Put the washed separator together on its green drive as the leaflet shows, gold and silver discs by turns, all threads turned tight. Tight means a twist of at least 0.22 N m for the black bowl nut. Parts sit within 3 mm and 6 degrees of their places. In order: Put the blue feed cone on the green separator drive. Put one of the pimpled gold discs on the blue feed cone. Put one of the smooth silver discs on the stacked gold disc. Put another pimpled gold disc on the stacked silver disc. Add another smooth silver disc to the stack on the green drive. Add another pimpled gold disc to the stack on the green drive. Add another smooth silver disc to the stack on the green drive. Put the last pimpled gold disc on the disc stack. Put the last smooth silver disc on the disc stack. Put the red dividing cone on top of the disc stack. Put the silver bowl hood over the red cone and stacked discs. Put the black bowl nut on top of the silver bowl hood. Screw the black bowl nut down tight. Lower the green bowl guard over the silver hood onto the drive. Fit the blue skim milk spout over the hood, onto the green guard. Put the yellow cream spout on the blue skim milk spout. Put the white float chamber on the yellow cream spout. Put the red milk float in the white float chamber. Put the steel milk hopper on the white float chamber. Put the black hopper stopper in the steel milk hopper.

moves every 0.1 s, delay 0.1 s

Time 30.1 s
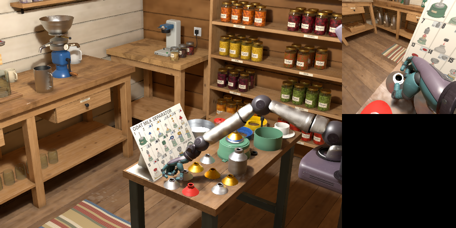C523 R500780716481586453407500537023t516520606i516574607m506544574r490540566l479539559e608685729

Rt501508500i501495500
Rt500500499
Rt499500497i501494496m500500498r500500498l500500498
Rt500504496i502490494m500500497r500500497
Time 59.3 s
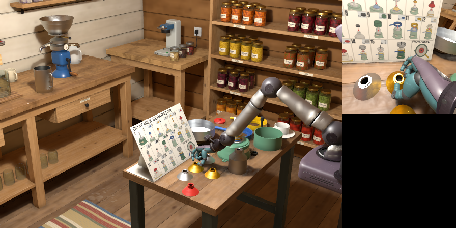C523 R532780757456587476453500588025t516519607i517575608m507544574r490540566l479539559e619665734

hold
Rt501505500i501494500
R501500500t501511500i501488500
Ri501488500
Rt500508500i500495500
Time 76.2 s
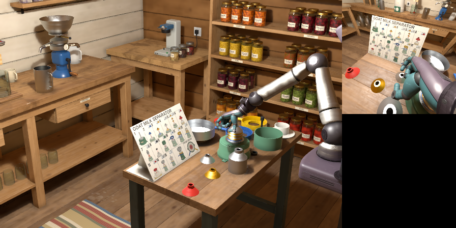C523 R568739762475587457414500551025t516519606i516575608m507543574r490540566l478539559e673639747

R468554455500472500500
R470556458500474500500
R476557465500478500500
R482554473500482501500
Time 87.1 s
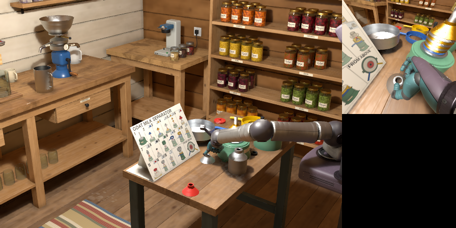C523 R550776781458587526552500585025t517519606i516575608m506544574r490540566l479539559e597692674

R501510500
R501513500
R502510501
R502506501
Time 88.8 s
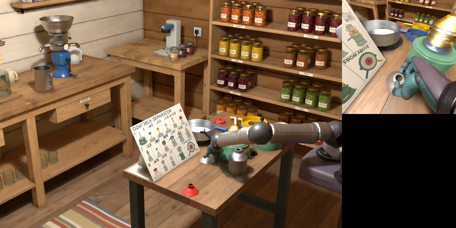C523 R550780781458587526552500585014t518526607i518565607m506544571r490540563l479539557e597695674

R501453500500498501500m500500497r500500497l500500498
R502440500500496500500i502488494m500500497r500500497l500500498
R502431500500494500500
R503428501500493500500t499510495m500500497r500501497l500501498
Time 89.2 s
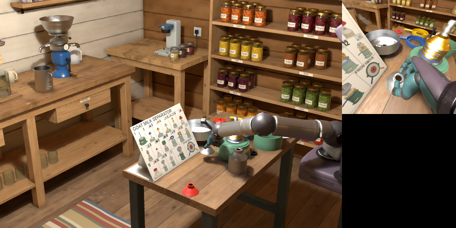C523 R549763781457587525550500587014t518526607i518565609m507544567r490540560l479539554e599684673

R508428503500492500500
R515430507500491500500m500500497l500501498
R525435511500491500500
R534439515500491500500m500501498r499501499l500501499
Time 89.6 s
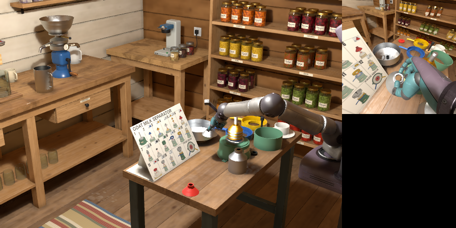C523 R554735783454587520539500592014t518526607i518565609m507544564r490541557l479541552e610657675

R542446519500491500500
R549452523500492500500
R554460525500492500500r500502499
R557467525500492501500
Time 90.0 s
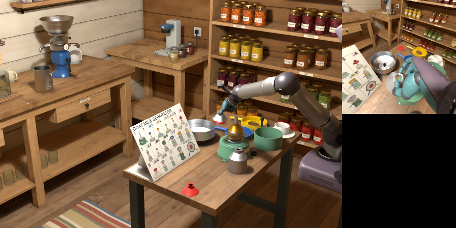C523 R568718789453587515530500595014t518526607i518565609m507545563r490542556l478541551e621641681

R554485524500493501500
R548504521500494500500
R531518514500496500500
R516521507
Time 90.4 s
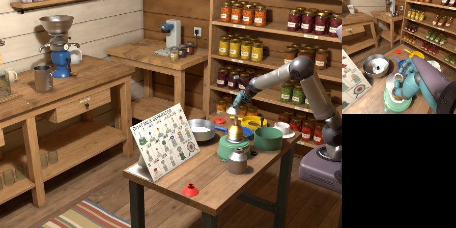C523 R586715797451587511522500598014t518526607i518565609m507545563r490543556l478541551e638628693

R505514501500499500500
R502507499
hold
hold
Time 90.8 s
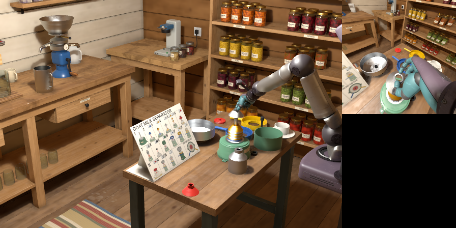C523 R588720798451587510520500598014t518526607i518565609m507545563r490543556l478541551e640627698

hold
R502510500
R502520500
R503523500
R502519501
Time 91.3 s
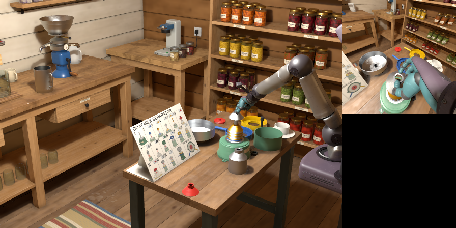C523 R588724798451587510520500598014t518526607i518565609m507545563r490543556l478541551e639628700

R502515500
R501514499
R501516500
R501519500
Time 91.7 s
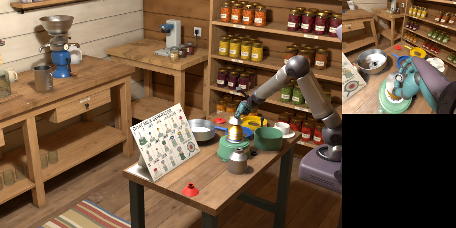C523 R588730798451587510520500598014t518526607i518565609m507545563r490543556l478541551e637630703

R502521500
R502521500
R502514500
hold
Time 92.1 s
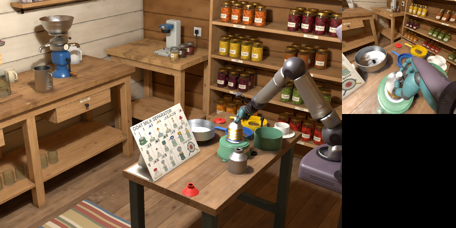C523 R588738798451587510520500598014t518526607i518565609m507545563r490543556l478541551e634632707

hold
hold
hold
Rt500508497i501490495
Rt500503499i500497499
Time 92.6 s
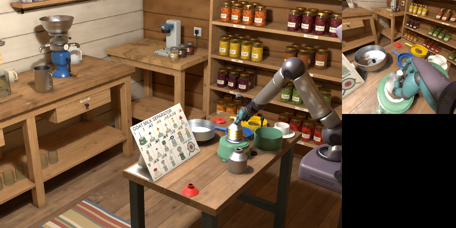C523 R588739798451587510520500598014t518526607i518565609m507545563r490543556l478541551e634633707

R501498500t500499500i500501500
R502497500t499496500i500504500
R507494498t499494500i500506500
R515491497i499508499m500499505r500498504l500499502
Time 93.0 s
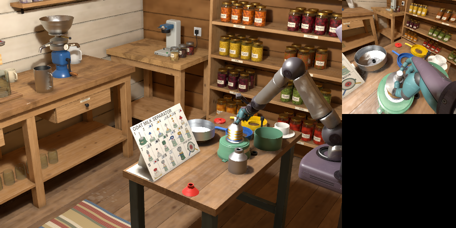C523 R589738798451587510520500598018t517523608i518567609m507545563r490543556l478541551e634633707

R523487496t500498499m500499506l500498505
R527483495m500500506r500498507l501498505
R524485495t500500499m500500506r500500504l501498503
R518488496m500500505r500500504l501499503
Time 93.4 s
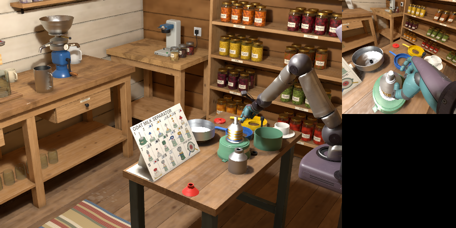C523 R596733797451587510520500598024t517520607i517574608m507544569r490541562l478539556e640629706

Ri500499500m500500504r500500502
R504497499r500500502
Rr500500502l500501501
hold
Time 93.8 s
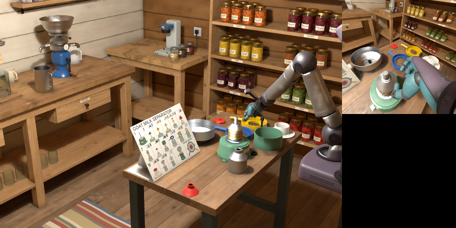C523 R599731796451587510520500598023t517520606i517573608m507544574r490541565l479538558e645626705

hold
Rl500500501
Rt500498504i499504505m499500504
Rt502490513i501514514m499505523
Rt500479517i503525516m498522542
Rt499473511i506524509m497554543
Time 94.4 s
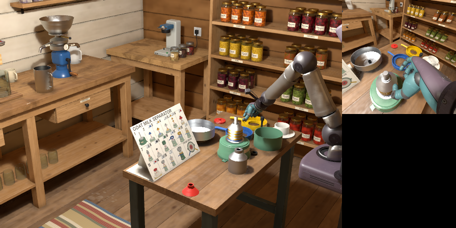C523 R599731796451587510520500598036t518514616i517584619m507545590r490541566l478539560e645626705

Rt500480504i506516502m500550526
Rt498489499m503538507
Rt498495499m503517500
hold
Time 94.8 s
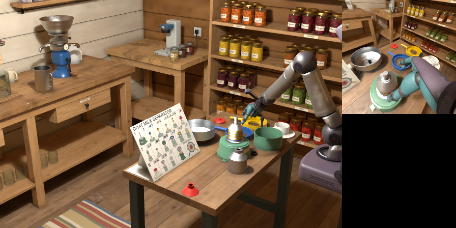C523 R599731796451587510520500598096t516490623i523606624m505602625r490541566l478539560e645626705

hold
hold
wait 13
R500485499500497499500t500509501i501494501m500495500
R497469496500493498500t500517501i501485501m500488500
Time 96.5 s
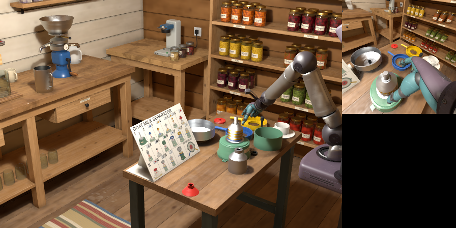C523 R599731796451587510520500598096t515488623i523605624m506606625r490541566l478539560e645626705

R488454485500488497500t500515501i500486500m500488500
R477451471499484495500t500513500i500489500m500488500
R465463457499481494500t500514500i500488500m500488500
R457480448500478493500t500512500i500487500m500488500
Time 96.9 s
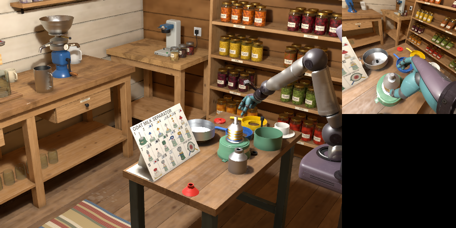C523 R594716789454589502505500600068t515507624i524588625m506591625r490541566l478539560e653621699

R452498443501476492500t500505500i500494500m500488500
R451509442501475492500t500503500i500496500m500495500
R452519443502474491500t500502500i500498500m500495500
R455527445503473492500t500504500i500497500m500499500l501500499
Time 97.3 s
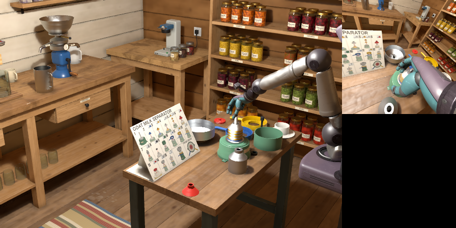C523 R576715768465593491475500597048t515516624i524578625m506579625r490541566l478539560e655620693

R456534446504472492500t500501500i500499500m500498500l501500500
R457538447504472492500t500506499i500496499m500497499r500500499l500500499
R458539448504472493500t500499500i500501500m500499500r500499500l500500501
R458540448505472493500i500501500l500500501
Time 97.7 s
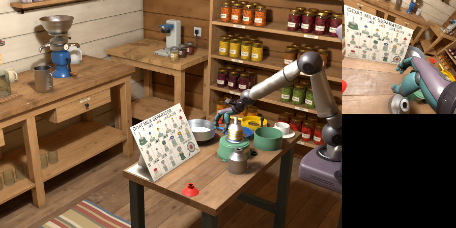C523 R560728749480597486443500582040t515520624i524574625m506576625r490541566l479539559e647623695

R459540448506473494500
R459540448507473495500
R459540447507474496500l500500499
R459540448506475496500
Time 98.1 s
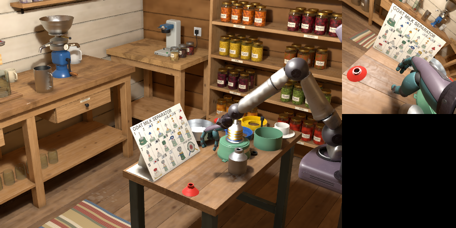C523 R545743730492599489418500558044t515517624i524576625m506576625r490540566l479539560e635630697

R459540447506477497500
R460540449506479498500
R464539452506482499500
R469537459505485499500
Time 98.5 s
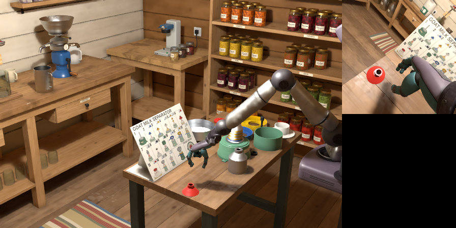C523 R530758711499600496405501532044t515517624i524576625m506576625r490540566l479539559e620642694

R480532473503490500500
R491526487501494500500
R498515496
R501506500500499501500
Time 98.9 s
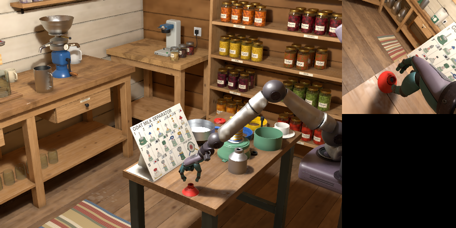C523 R523770702501600500402501520044t515517624i524576625m506576625r490540566l479539559e611653690

hold
hold
hold
R501505500
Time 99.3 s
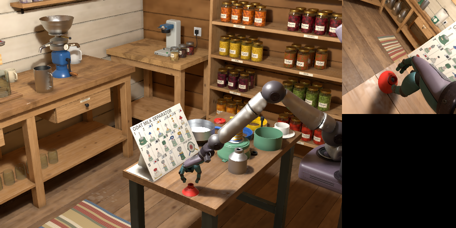C523 R523771702500600500402500520044t515517624i524576625m506576625r490540566l479539559e610654691

R501511500
R501514500
R501513500
hold
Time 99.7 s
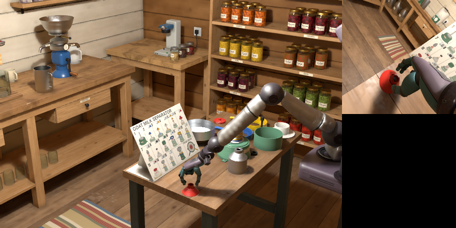C523 R523775702500600500402500520044t515517624i524576625m506576625r490540566l479539559e609656691

R502503500
hold
hold
Rt500512500i500488500m500488500
hold
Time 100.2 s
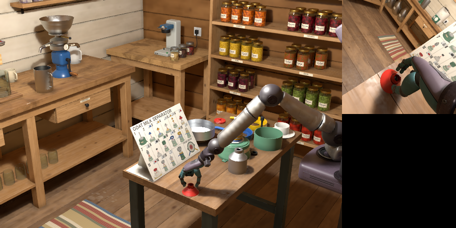C523 R523776702500600500402500520044t515517624i524576625m506576625r490540566l479539559e608658690

Rt500508500i500492500m500493500
Rt500504499m500499499r500501499
Rt501511497i499497499m500496498r500500498l500501498
Rt502517495i499493498m500493497r500500497l501500497
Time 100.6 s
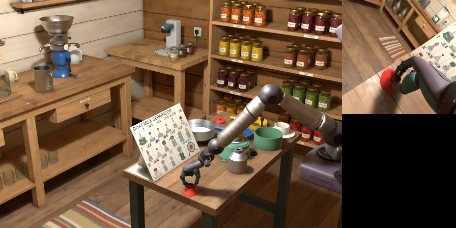C523 R523776702500600500402500520026t515526625i524567626m506567625r490540566l479539559e608658690

R501492500t501512497i499494498m500494498r500500497l501501497
R501479500501501500500t501513497i499492498m499492498r500500497
R506462507501503500500r500500497l500500498
R514448519500506500500i499493498r500500497l500500498
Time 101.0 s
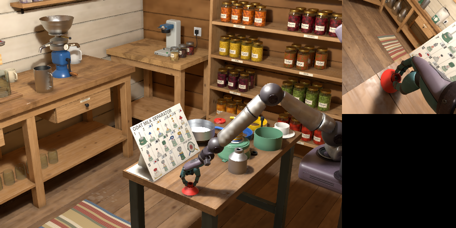C523 R523774702500600500402500520023t515528624i524566625m506567625r490540562l479540556e609656690

R522441531500509500500r500500497l500500498
R527440538500511500500
R529441539500512500500t501515496i499493498m500493497r500501498l500501498
R529442540500513500500t501516495m500492497l500501498
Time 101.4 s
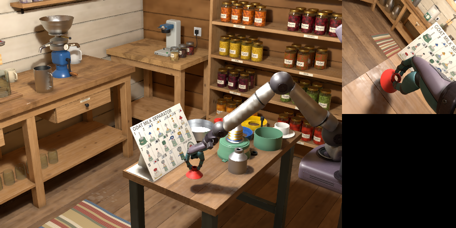C523 R529754711500600500404500530023t515528624i524566625m505566625r490540559l479540554e620642691

R529442541500514499500r500501498
R529442541500515499500r499501499l500501499
R530443543500515500500
R533447545500515500500e534480504
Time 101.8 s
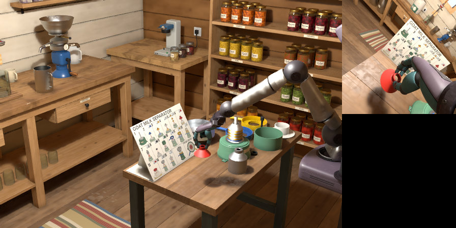C523 R539733726500600500411500546023t515528624i524566625m506566625r490541557l478541552e634631691

R536455550500516500500i499492498r500502499
R538464554500516500500
R540475558500516499500
R542485560500515499500
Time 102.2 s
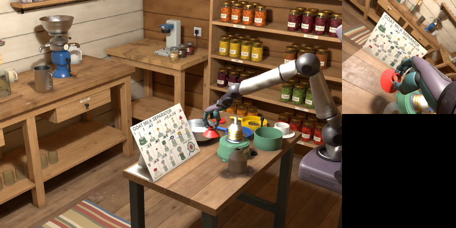C523 R553715746499600500423500564023t515528624i524566625m506566625r490543556l478542551e647623694

R544493562500515500500
R545498562500515500500
R545499563500514500500
R544499563501513500500
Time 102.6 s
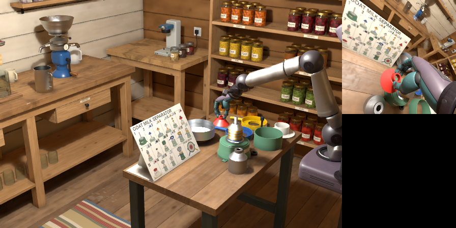C523 R567713766500600500435500576023t515528624i524566625m506566625r490543556l478542551e650622697

R543499561501512500500
R542500558500510500500
R535503549500508500500
R526507535500506500500
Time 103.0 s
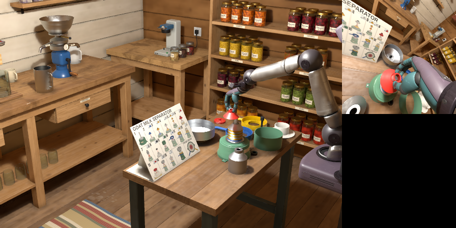C523 R582713788500600500448500585023t515528624i524565625m506566625r490543556l478542551e651623705

R515507520t500515496i498492498m501492497
R507504508
hold
hold
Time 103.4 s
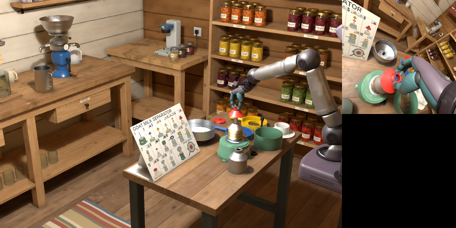C523 R589715798500600499452501588023t515528624i524565625m507566625r490543556l478542551e650625710

hold
hold
R502509500
R502519500
R502523500
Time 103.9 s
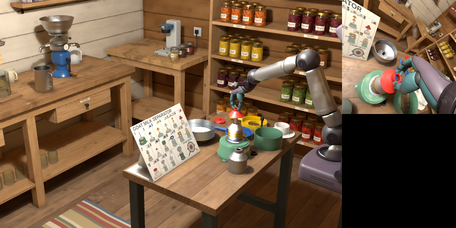C523 R589717798500600500452500588023t515528624i524565625m507566625r490543556l478542551e650625710

R501520500
R501516499
R501513499
R501514499
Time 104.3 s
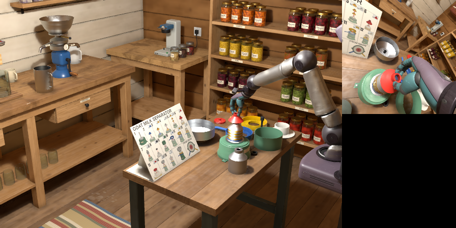C523 R589724798500600500452500588023t515528624i524565625m507566625r490543556l478542551e647627712

R501516500
R501518500
R501517500
R502512499
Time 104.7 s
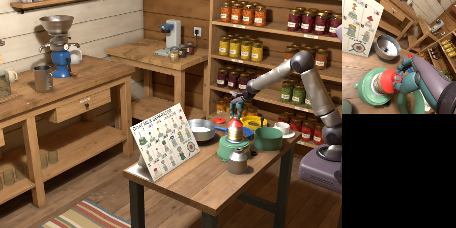C523 R589730798500600500452500588023t515528624i524565625m507566625r490543556l478542551e645628714

hold
hold
R501499500
hold
Rt501512497i499495499m499494498
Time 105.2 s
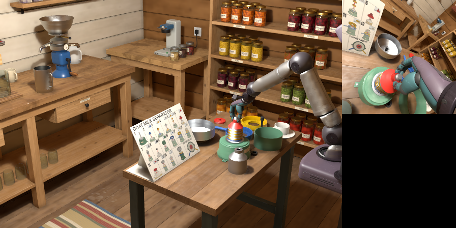C523 R589733798500600500452500588023t515528624i524565625m507566625r490543556l478542551e644629715

Rt500504499i500498499m500498499
Rt500499500i500501500m500501500
R501498500t500497500i500503500m501503500
Rt500495500i500505500m500505500
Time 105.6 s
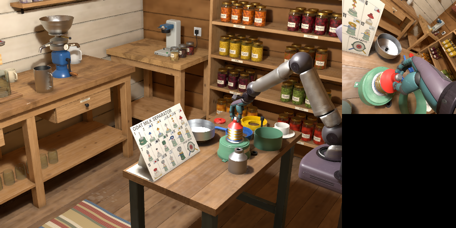C523 R589733798500600500452500588026t515526624i524567625m506567625r490543556l478542551e644629715

Rt500490500i500510500m500510500r500498503l501498502
R501496499t500493500i500508500m500508500r500497504l500499502
R501487499m500504500r500500505l500498505
R500476497i500501500r500499503l500500504
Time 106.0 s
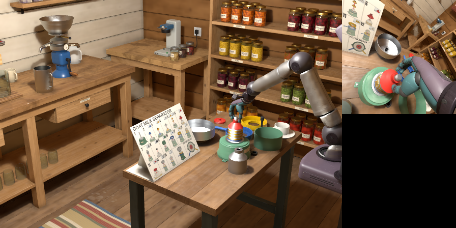C523 R589732798500600500452500588044t515518624i524576625m507577625r490541559l478540553e644629715

R497469485r500500502l500500502
R494469471r500500502l501500502
R493478466r500500502l500500502
R494488472r500500502
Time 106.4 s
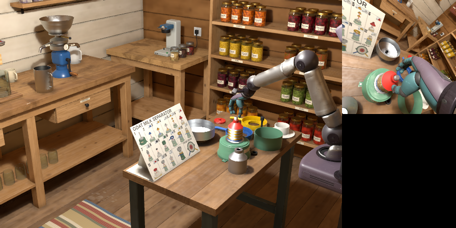C523 R587722791500600500452500588044t515517624i524576625m507576625r490541563l478540557e648625708

R497495484r500500502l500500501
R499498493r500500502
hold
Rl501499501
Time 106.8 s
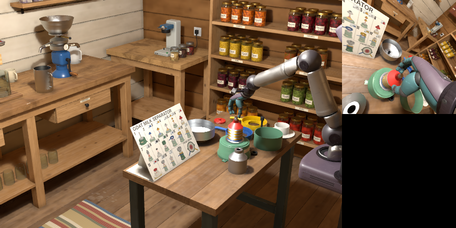C523 R586720786500600500452500588044t515517624i524576625m507576625r490541565l478540559e649624703

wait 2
B502495501
B504485502
B507473503
B510463505
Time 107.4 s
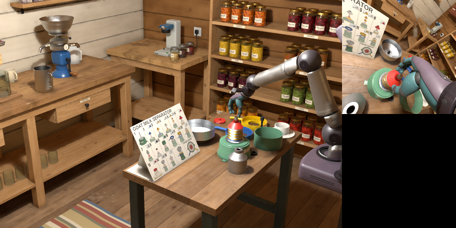C523 R586720787500600500452500588044t515517624i524576625m507576625r490541566l479539559e650624705

B513455506
B515448507
B516443508
B517439508
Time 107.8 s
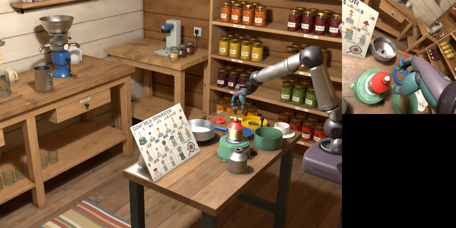C523 R593720804500600500451500587044t515517624i524576625m507576625r490541566l479539559e658624722

B518436508
B518436509
B518438509
B517441508
